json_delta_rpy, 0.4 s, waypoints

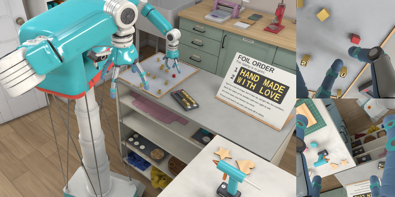R 381 -300 524, 0 0 -100, 0 100 0, 126, tips 0 -73 123, 72 0 123, 0 72 123, -72 0 123. L 288 552 84, 1 0 -100, 66 75 0, 16, tips 0 15 123, 96 0 108, 0 -15 123, -95 0 110. Base. Camera 699 -923 990, -29 74 -61, 93 36 1

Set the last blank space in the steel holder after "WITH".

{"right": {"position": {"x": -0.3, "y": 0.1, "z": 0.1}, "ring": {"ring_x": 0.1, "ring_y": 0.0, "ring_z": 0.0}}, "left": {"position": {"x": -34.3, "y": 39.1, "z": -7.3}, "grip": 0.21, "thumb": {"thumb_x": 0.0, "thumb_y": 5.5, "thumb_z": -0.1}, "index": {"index_x": 0.1, "index_y": 0.0, "index_z": -0.1}, "middle": {"middle_x": 0.0, "middle_y": -4.6, "middle_z": 0.3}, "ring": {"ring_x": -1.1, "ring_y": 0.0, "ring_z": -0.9}}, "base": {"forward": 0.0, "left": 0.1, "turn_left": 0.0}}
